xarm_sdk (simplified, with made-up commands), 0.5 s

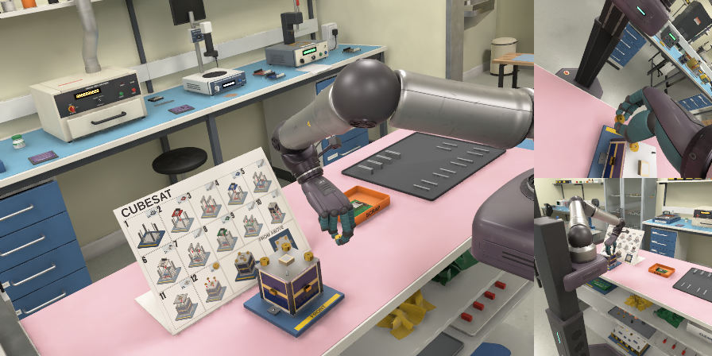R 436 171 1010, 0 0 -100, -100 9 0, 10, tips 16 34 124, 24 60 126, 5 58 125, -10 42 56, -22 41 51. Base. Camera -223 833 1585, 73 -55 -41, -64 -75 -14
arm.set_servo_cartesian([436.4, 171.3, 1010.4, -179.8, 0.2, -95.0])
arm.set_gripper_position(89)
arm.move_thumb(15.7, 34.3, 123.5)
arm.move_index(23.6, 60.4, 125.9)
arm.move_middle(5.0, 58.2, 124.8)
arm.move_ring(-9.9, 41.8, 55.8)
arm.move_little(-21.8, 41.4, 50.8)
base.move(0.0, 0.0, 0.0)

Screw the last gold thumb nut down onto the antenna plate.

arm.set_servo_cartesian([452.3, 254.6, 1015.6, -180.0, 0.0, -34.5])
arm.set_gripper_position(3)
arm.move_thumb(17.0, 55.3, 115.5)
arm.move_index(21.5, 46.4, 120.9)
arm.move_middle(5.2, 48.0, 120.2)
arm.move_ring(-10.0, 42.0, 55.7)
arm.move_little(-21.2, 41.0, 51.4)
base.move(0.1, 0.0, 0.0)
